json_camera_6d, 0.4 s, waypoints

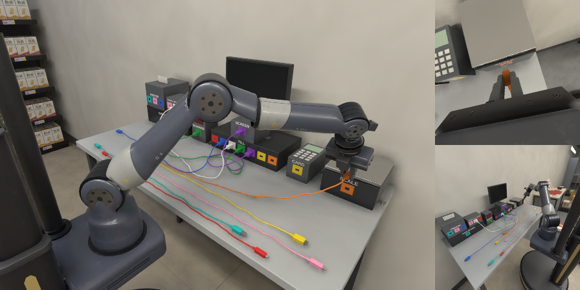R 388 85 800, 32 64 70, 73 30 -61, 15. Base. Camera 551, 0 -90 -44
{"arm": {"position": [0.388, 0.085, 0.800], "rotation": [0.601, -0.705, 0.378, 0.734, 0.298, -0.611], "gripper": 0.015}, "base": [0.000, 0.000, 0.000]}

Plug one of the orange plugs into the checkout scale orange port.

{"arm": {"position": [0.389, 0.125, 0.822], "rotation": [0.601, -0.700, 0.385, 0.739, 0.305, -0.600], "gripper": 0.000}, "base": [0.000, 0.000, 0.000]}
